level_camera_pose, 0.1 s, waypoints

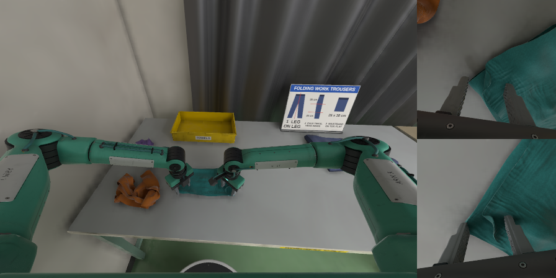R 91 609 328, 0 100 0, -69 0 73, 51. L -120 608 334, 0 100 0, 73 0 68, 51. Base. Head 0 42. Camera 632, 0 67 74, 100 0 0
R523652332500600500431500573051 L470652333500600500573500568051 B500500500 E500500

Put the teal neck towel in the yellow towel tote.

R525652330500600500431500572051 L469652333500600500574500567051 B500501500 E498500
